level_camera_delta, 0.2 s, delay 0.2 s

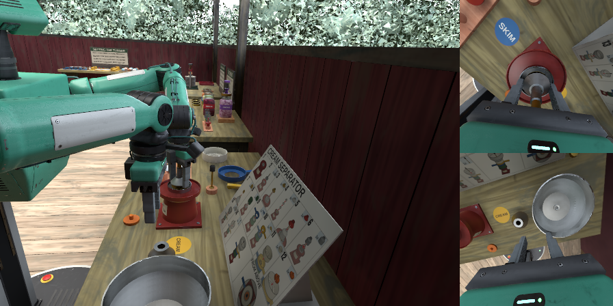R -142 326 482, 0 100 -1, 6 -1 -100, 41. L -140 410 780, 0 100 1, 75 1 -66, 55. Base. Camera 537, 2 37 93, 100 -6 0

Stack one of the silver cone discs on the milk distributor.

R500500500500500500500 L499503500500500500497 B500500500
